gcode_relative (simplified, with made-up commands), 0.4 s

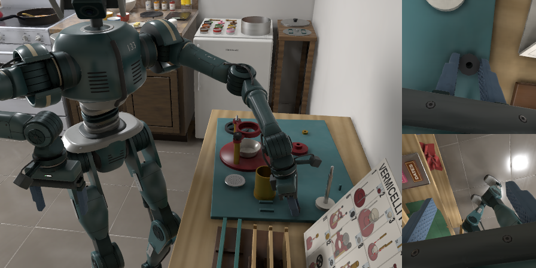R 404 -312 1014, 0 -1 -100, -72 -69 1, 96. L 660 238 880, 24 19 -95, 62 -78 0, 27. Base. Camera 1151 -480 1608, -68 53 -50, 62 78 -1

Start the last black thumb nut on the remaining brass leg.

T2 G91 G1 X-20.7 Y16.6 Z28.8 A0.1 B0.0 C5.7 S0.4
